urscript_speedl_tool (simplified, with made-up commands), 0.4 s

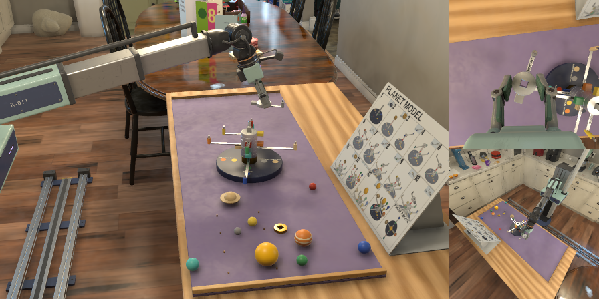R 116 665 1592, 38 93 2, 5 1 -100, 47. Camera 819, -1 47 88, 100 2 0

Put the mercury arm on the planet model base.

speedl(in_tool([-0.056, 0.216, -0.099, 0.09, 0.01, -0.23]), a=5)
rq_move(154)
